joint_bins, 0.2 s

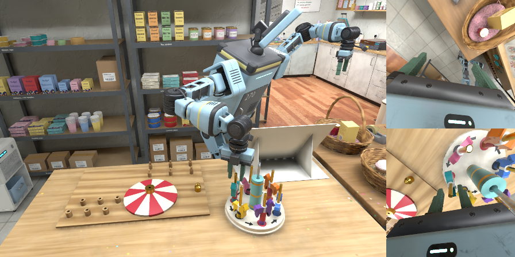R joints -41 89 59 100 -92 86 -99, 383 -569 151, -1 -1 -100, 95 32 -1, 33. L joints 8 124 25 102 123 -89 24, 422 418 380, 0 0 -100, 0 -100 0, 110. Torso joints 437. Base. Camera 808 -1224 727, -63 64 -44, 72 69 -2

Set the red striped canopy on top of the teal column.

139 124 136 129 129 147 125 77 128 128 128 128 128 128 128 255 128 128 128 128
